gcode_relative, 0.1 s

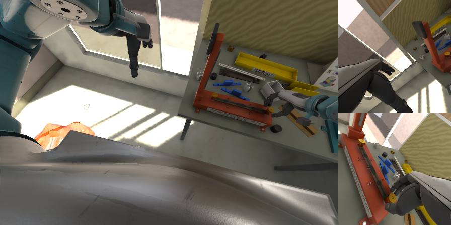R 458 -348 884, -1 0 -100, 94 35 -1, 32, tips 15 23 125, 24 71 126, 6 71 126. L 387 158 1107, 0 0 -100, -100 0 0, 96, tips 15 12 123, 21 -106 124, 4 -106 125. Base. Camera 121 14 1361, 42 10 -90, 24 -97 0

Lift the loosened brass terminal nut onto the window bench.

T1 G91 G1 X0.1 Y-1.0 Z0.2 A0.0 B0.5 C-7.5 S32.2
